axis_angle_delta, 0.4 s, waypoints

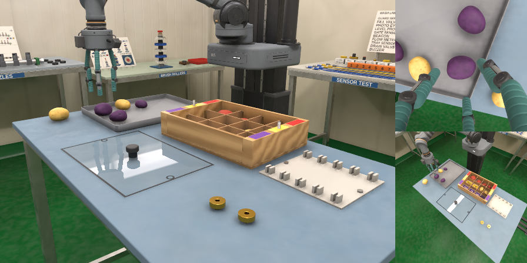R 598 -106 97, 1 0 -100, 52 86 1, 74. Base. Camera 1081 1015 336, -60 -74 -32, -78 63 0

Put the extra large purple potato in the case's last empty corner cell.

position: 0.0 0.2 -5.8; rotation: 0.01 0.03 -1.00 9.5
base: 0.0 0.0 0.0
